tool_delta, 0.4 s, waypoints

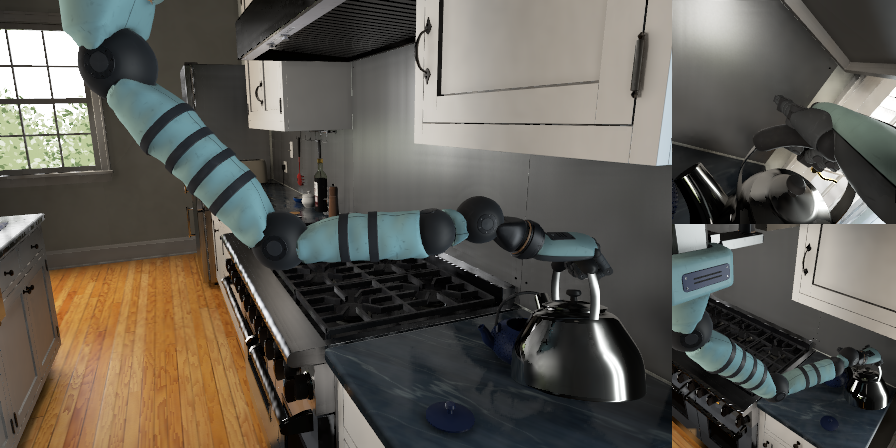R 424 295 756, 48 88 7, 88 -47 -2, 0, tips 65 96 80, 21 39 74, 5 35 61, -11 38 60, -28 43 67. Base. Camera 516, -1 23 97, 100 2 0

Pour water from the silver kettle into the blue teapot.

R525504498502480489500t499500500i500501496m500503495r500502497l500501499 B500500500
